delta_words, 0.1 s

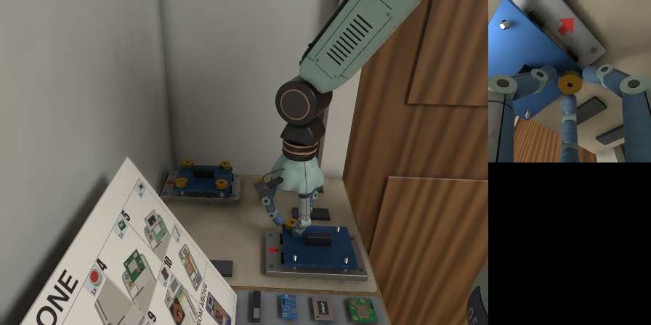R 104 468 582, 1 100 -1, -22 1 98, 34, tips 0 -25 147, 22 13 147, -21 12 147. Base. Camera 519, 1 50 86, 100 -2 0

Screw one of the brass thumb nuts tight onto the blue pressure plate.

R right 0 tipaway 0 close 8t500506500i496497500m505497500 B500500500
